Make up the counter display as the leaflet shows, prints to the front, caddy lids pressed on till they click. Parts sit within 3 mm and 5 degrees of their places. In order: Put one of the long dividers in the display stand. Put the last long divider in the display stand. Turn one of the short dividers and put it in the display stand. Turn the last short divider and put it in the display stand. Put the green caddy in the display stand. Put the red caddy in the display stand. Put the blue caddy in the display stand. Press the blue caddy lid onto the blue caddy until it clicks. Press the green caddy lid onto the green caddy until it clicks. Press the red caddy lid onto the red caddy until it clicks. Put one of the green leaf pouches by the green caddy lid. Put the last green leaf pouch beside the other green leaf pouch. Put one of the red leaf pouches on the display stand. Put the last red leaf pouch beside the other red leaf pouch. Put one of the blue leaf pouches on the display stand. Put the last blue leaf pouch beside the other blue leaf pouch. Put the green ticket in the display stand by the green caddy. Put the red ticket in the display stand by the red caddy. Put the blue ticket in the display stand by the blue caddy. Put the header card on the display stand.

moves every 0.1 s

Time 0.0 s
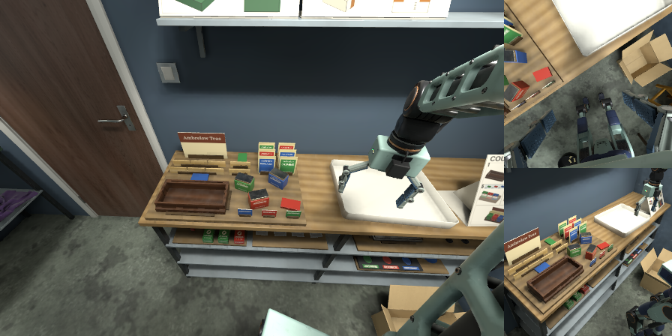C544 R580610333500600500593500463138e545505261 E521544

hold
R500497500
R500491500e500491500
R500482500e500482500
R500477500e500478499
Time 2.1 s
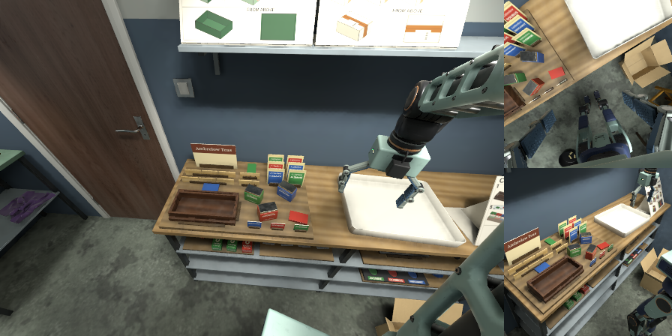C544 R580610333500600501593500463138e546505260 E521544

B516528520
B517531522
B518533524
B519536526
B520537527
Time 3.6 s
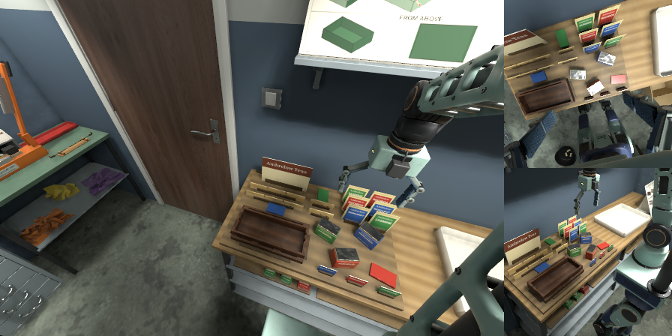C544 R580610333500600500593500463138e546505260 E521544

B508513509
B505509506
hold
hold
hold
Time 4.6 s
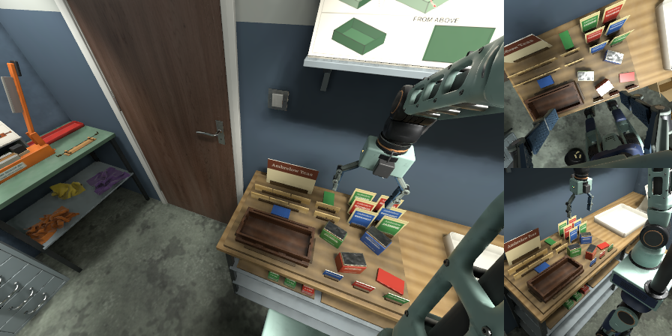C544 R576615338500600500587500450124e545506264 E521544

R471528531500526500468
R468531534500528500500
R467532535500529500478
R468532535501530500500
R468532535501530500473
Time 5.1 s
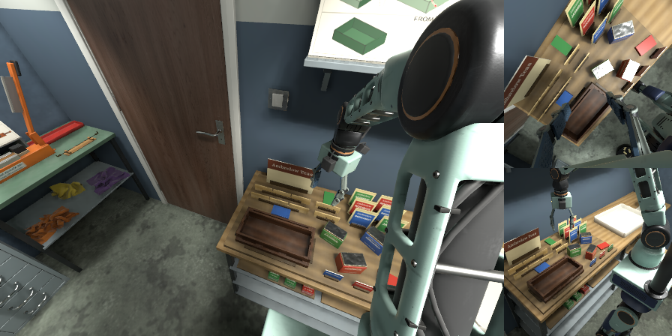C544 R559632356500600499548499412079e541514284 E521544

R468532535501530500500
R468531535501529500476
R469531534501528500500
R470533533501528500478
R472534531501526499500
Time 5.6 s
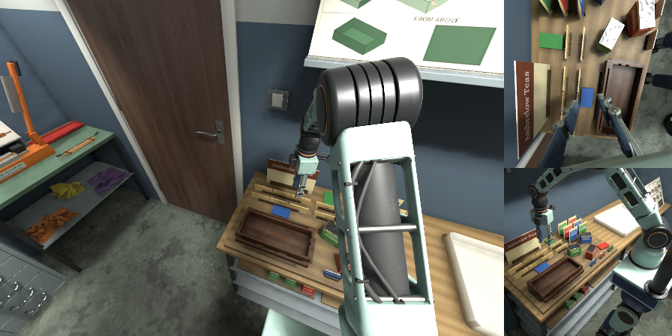C544 R542650375500600499496499400039e530528304 E521544

R474534529501524499484
R477534525502521500500
R481535521502518500494
R488532514501512500500
R494527508501507500500
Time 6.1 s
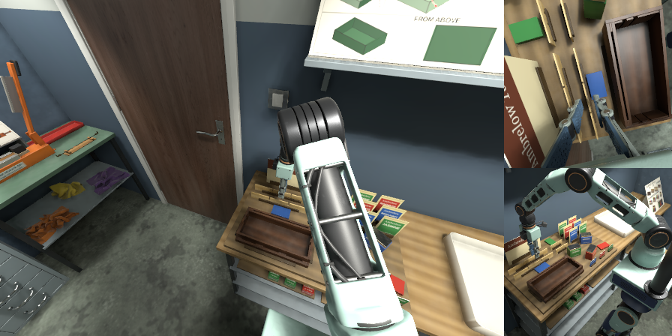C544 R532668386501600499464499407026e522546316 E521544

R498515504
hold
hold
hold
E498501
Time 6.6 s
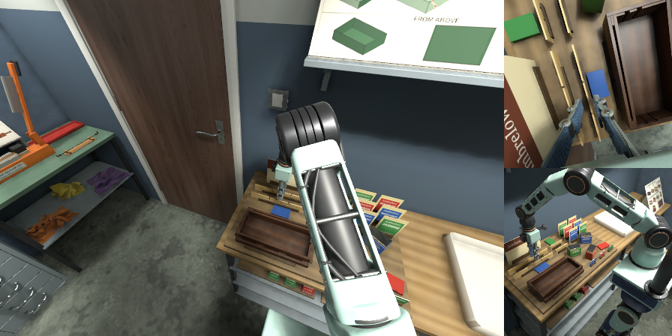C544 R531671387500600500463500407026e521548318 E521544

E482510
E455524
E430538
E423542
E437534
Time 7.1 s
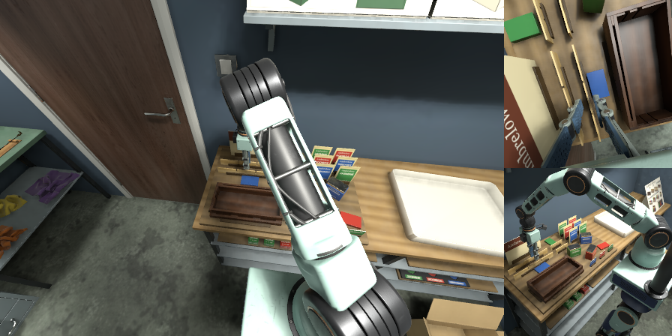C553 R486667391500600500490500400026e495545322 E505552

hold
hold
hold
hold
hold
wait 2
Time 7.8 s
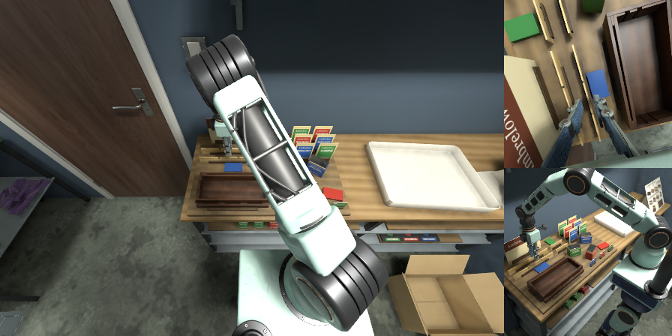C556 R472666390500600500499500400026e487544322 E500555

R497509501500500500497
R495518501500500500493
R496524501
R499525501501500501495
R500524500
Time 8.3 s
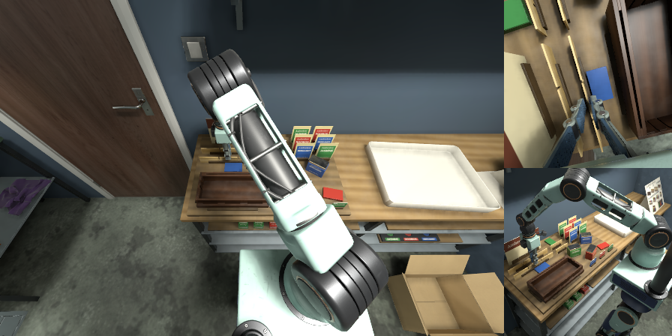C556 R471677391500600500499500400014e486550325 E500555

R501521500500500500500
R500512500
hold
hold
R500500500500500500486
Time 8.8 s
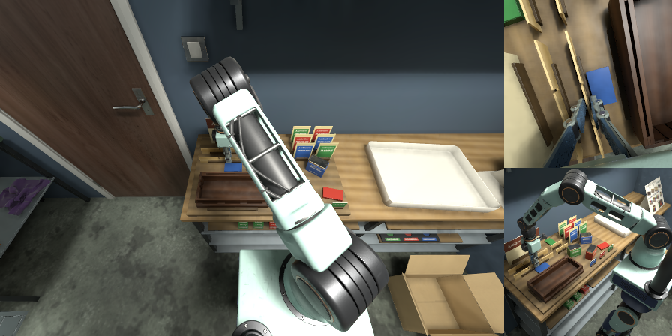C556 R471682391500600500499500400014e485554327 E500555

hold
hold
hold
hold
hold
R500490500
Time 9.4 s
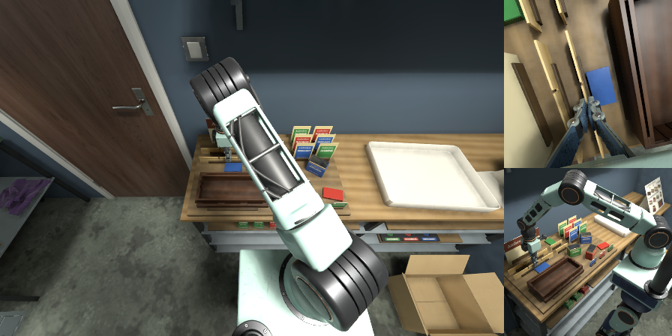C556 R471682391500600500499500400003e485554327 E500555

R500479499
R501471494
R503471487
R506477474
R509486461
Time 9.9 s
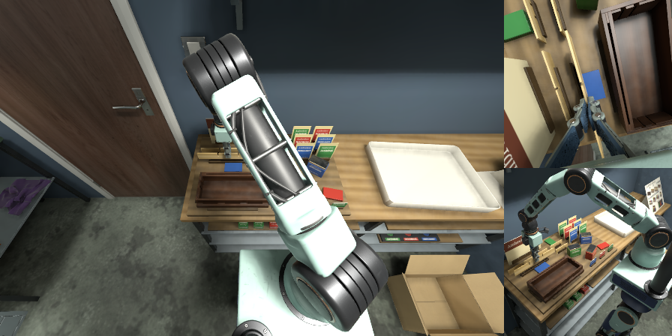C556 R472669385500600500499500400003e487541320 E500555

R510491454500500501500
R510493451
R510495456
R508498464
R505503476499500500500
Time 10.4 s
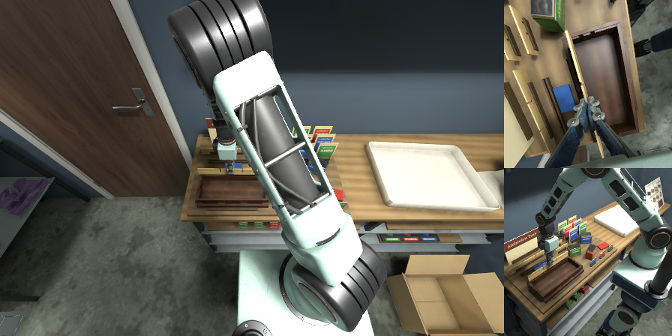C556 R477665361499600501499501400003e490526308 E500555

R503507485
R502506493
hold
R500500500
hold
hold
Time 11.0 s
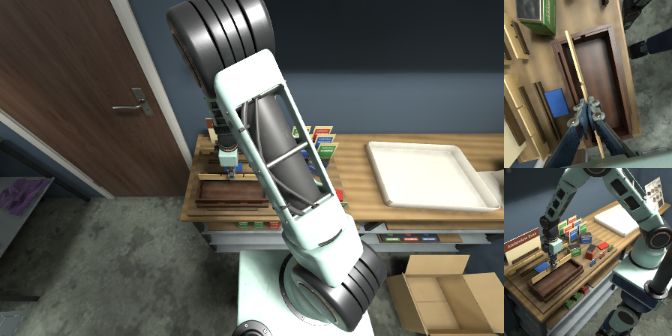C556 R478667357498600500499500400003e490526308 E500555

R500502500
R500504500
R500506500
R500505500
R501503500
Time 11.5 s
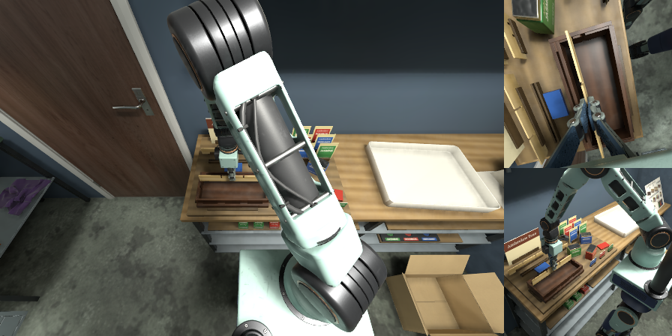C556 R478670357499600500499500400003e490527309 E500555

R501502500
R501503500
R500504500
R500505500500500499500
R499506500
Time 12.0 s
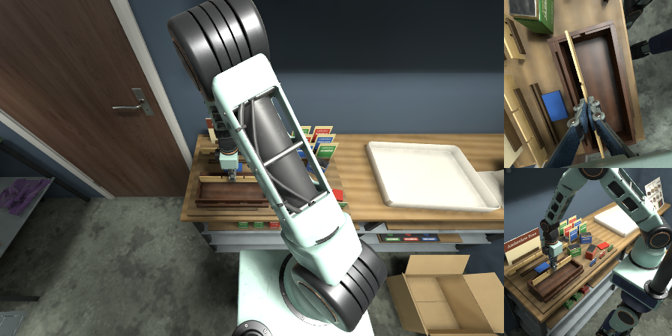C556 R478672357499600500499500400003e489529310 E500555

R499506500500500499500
R499505500
R500505500
R500506500
R500506500
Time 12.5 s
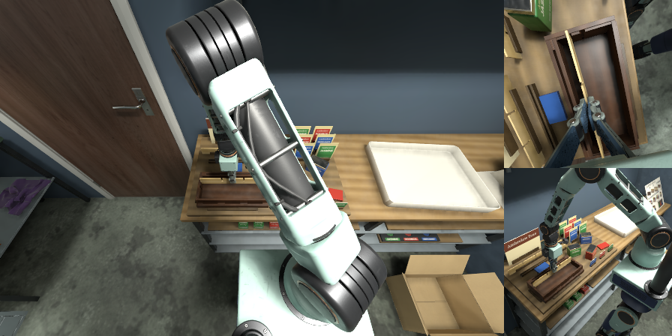C556 R478675357500600500499500400003e487531311 E500555

R500505500
R500505500
R500506500
R500506500
R500505500
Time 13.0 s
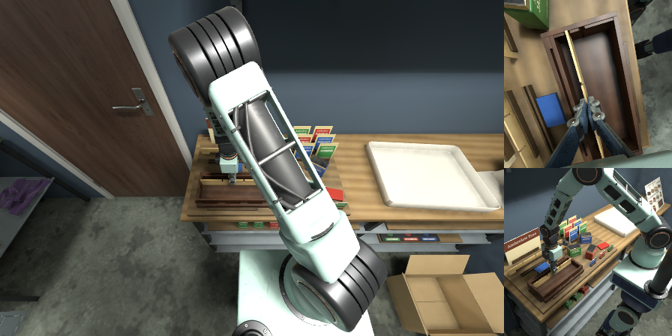C556 R478678357500600500499500400003e487533313 E500555

R500505500
R500506500
R500504500
hold
hold
R500501500500500500510
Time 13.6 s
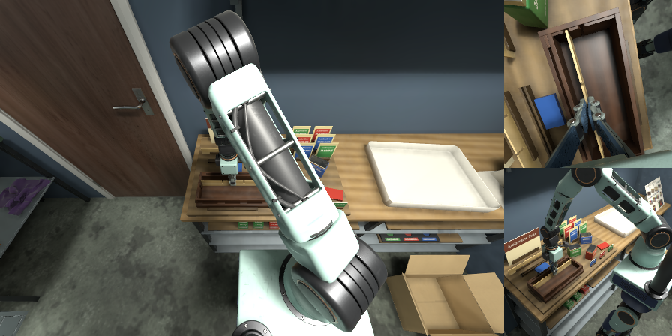C556 R478680357500600500499500400003e486534314 E500555

R500500500
hold
hold
hold
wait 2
R500489500
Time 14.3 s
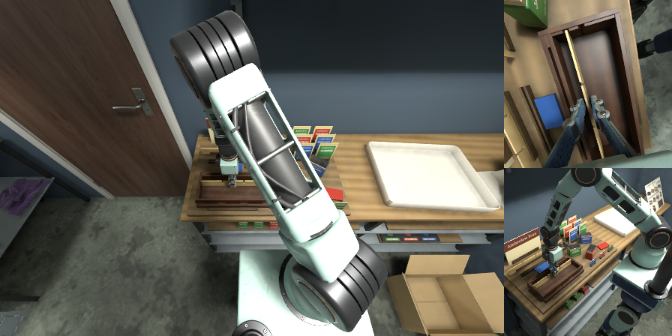C556 R478680357500600500499500400016e487534314 E500555

R500478502
R498471509
R497473518500500500503
R495484533
R493496545499500500504
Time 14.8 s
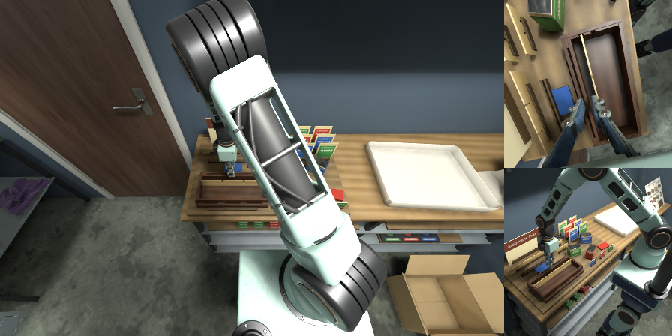C556 R476668365500600501499501400019e488530311 E500555

R492504551
R491506552
R492506552501500500500
R492507550501500500503
R493507541
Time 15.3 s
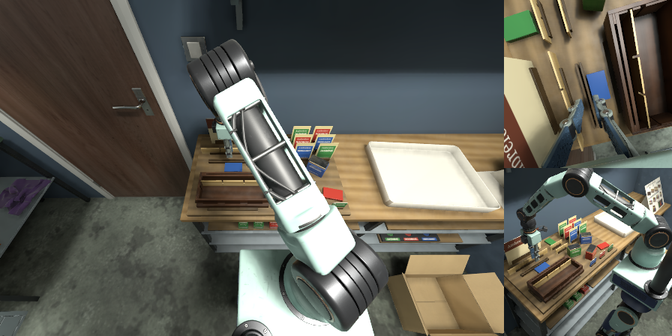C556 R472670393500600499499499400025e487548325 E500555

R495507533
R497508523
R498510515
R498508507
hold
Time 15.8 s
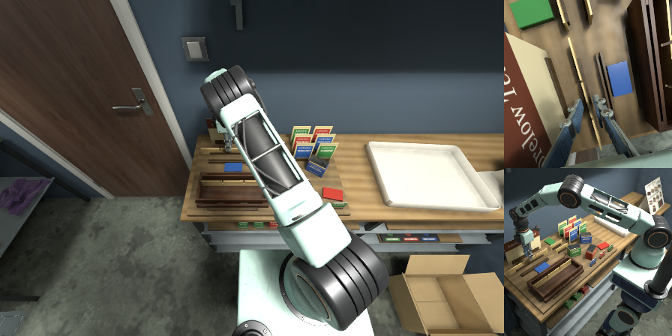C556 R471674404500600499499499400025e488560331 E500555

R500500501
hold
R500500500
R500501499500500500495
R500506500
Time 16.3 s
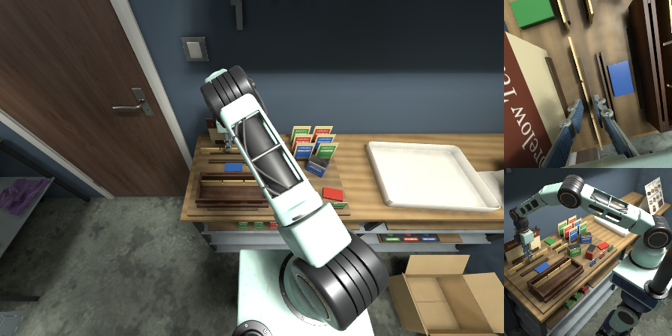C556 R471675405500600500499500400024e488560331 E500555

R500513500500500500490
R500517501
R500515501
R500509500
hold
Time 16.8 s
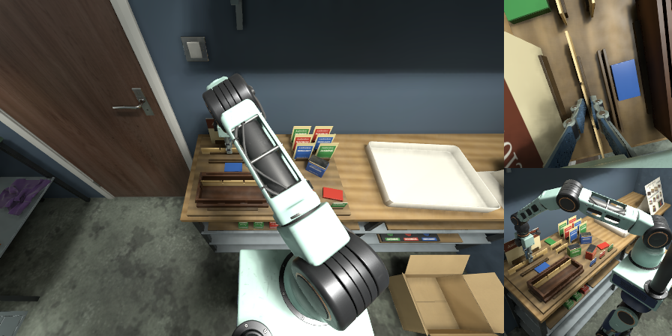C556 R471681405500600500499500400014e488565333 E500555

hold
R500500500500500500486
hold
hold
hold
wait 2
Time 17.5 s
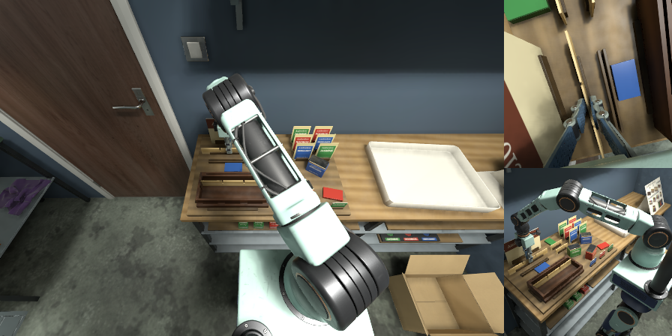C556 R471681405500600500499500400010e488565333 E500555

hold
hold
hold
hold
R500490500
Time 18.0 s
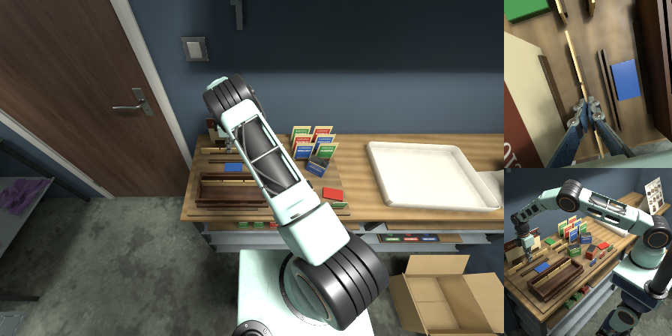C556 R471681405500600500499500400003e488565333 E500555

R500478499
R501469492
R502468483
R504472473
R505477463
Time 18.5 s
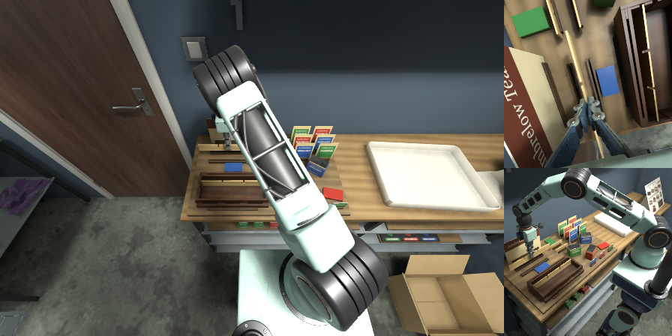C556 R472666396500600501499501400003e488549326 E500555

R506483456499500500500
R507488452
R507492450499500500500
R507494450
R507497452499500500500
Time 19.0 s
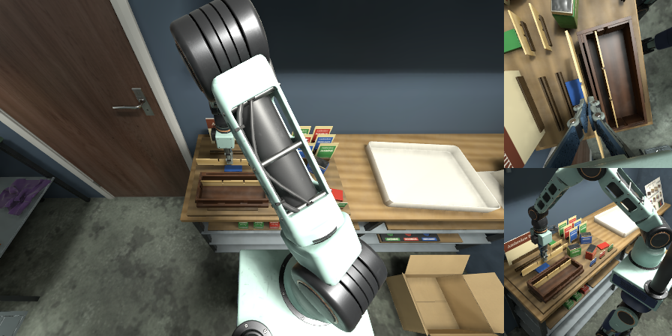C556 R475661369499600501499501400003e489529311 E500555

R506500456
R506504460
R505509465
R503515475
R501518486
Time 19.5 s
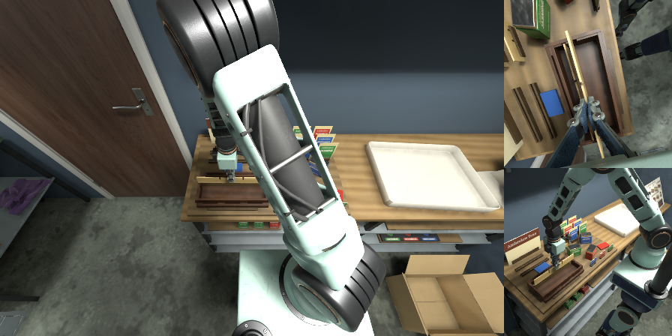C556 R478666351499600500499500400003e490523303 E500555

R501512494
R501504498500500501500
hold
hold
hold
R500501501
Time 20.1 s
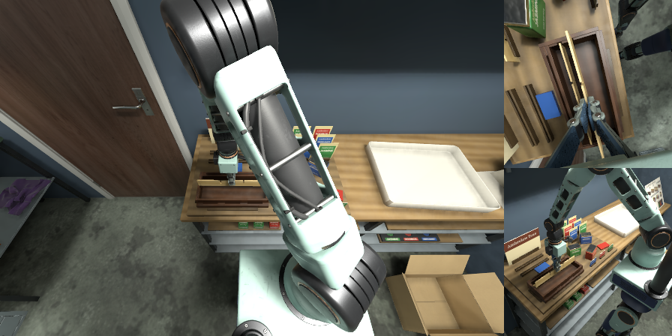C556 R478668350498600500499500400003e490524305 E500555

R500503500
R500505500
R500505500
R501504500
R501502500
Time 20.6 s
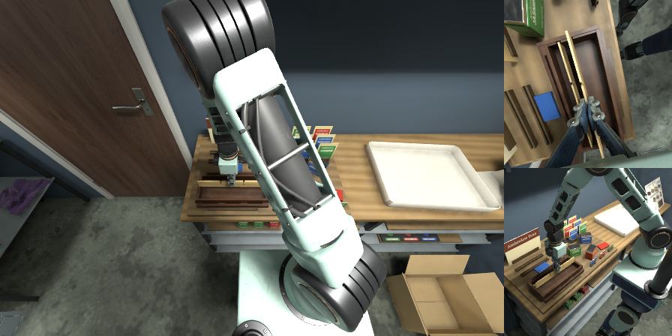C556 R478670350498600500499500400003e490525306 E500555

R501503500
R500504500
R499505500500499499500
R499505500
R499505500500500499500
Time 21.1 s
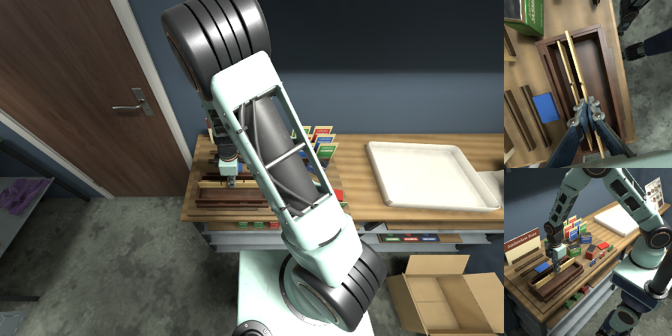C556 R478672350499600500500500400003e489527307 E500555

R500506500
R500506500
R500505500
R500505500
R500506500
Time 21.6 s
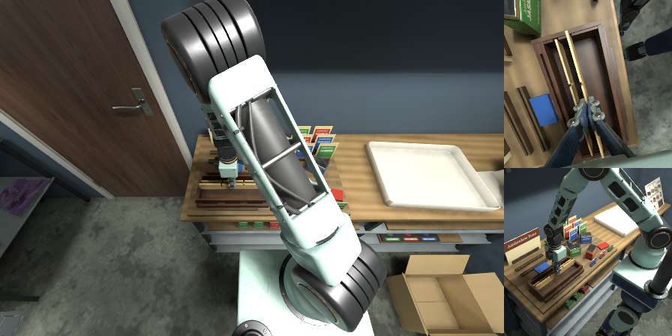C556 R478675350500600500500500400003e488529309 E500555

R500506500
R500505500
R500505500
R500506500
R500506500
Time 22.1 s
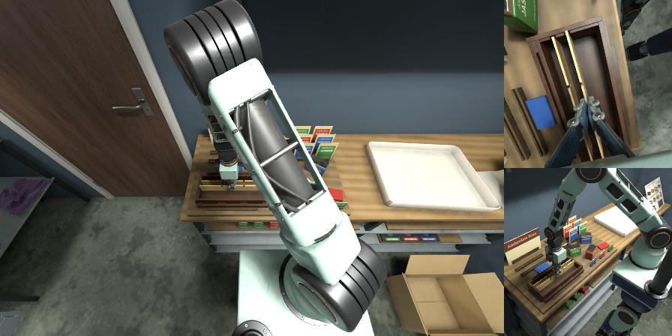C556 R478678350500600500500500400003e487531311 E500555

R500505500
R500503500
hold
hold
R500501500500500500510
hold
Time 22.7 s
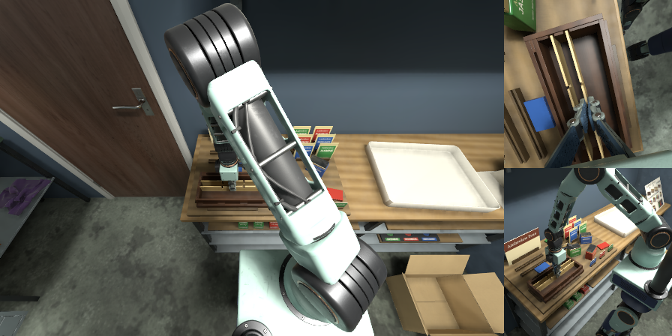C556 R478680350500600500500500400005e486532311 E500555

R500500500
hold
hold
hold
hold
hold
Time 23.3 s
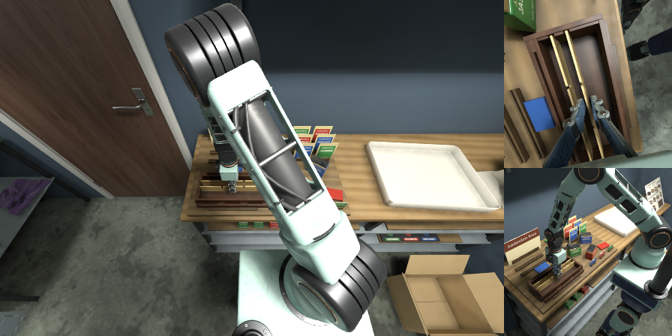C556 R478680350500600500500500400016e487532311 E500555

R500490500
R501479501
R506471507
R514471513500500500503
R524479523
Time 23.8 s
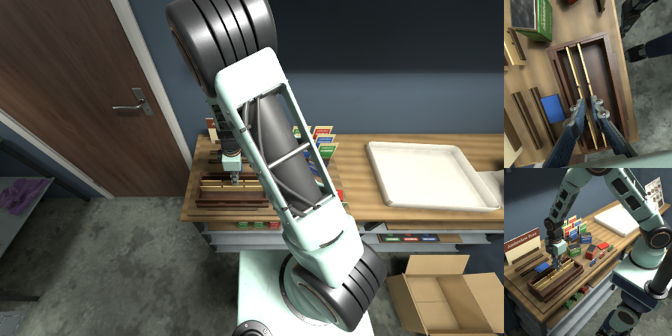C556 R482668354499600501500501400016e490525307 E500555

R531490530499500500505
R536496535
R538499536500500499506
R538500536
R539500536500500500505
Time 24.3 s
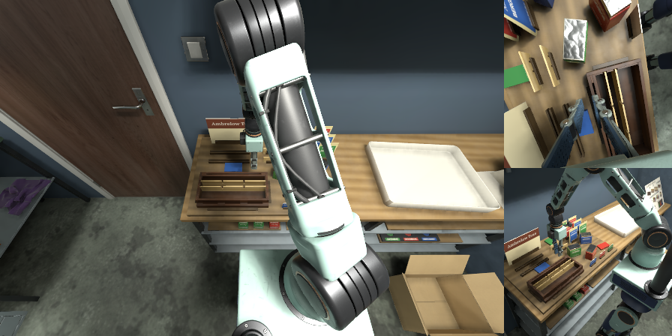C556 R503666373500600500500500400024e501528316 E500555

R539499536
R537501535
R532508531
R526514525
R516519516
